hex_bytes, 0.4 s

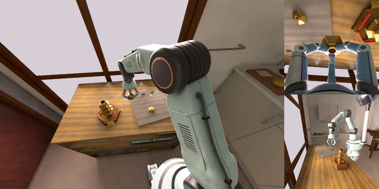R -84 542 450, 1 100 1, -95 0 30, 18, tips 0 -18 132, 19 9 132, -9 6 132. Base. Head -6 50. Camera 715, 0 77 64, 100 0 0

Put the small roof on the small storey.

AECBA26CC8027FD73DFB0800800800800800800800800800800800800800800
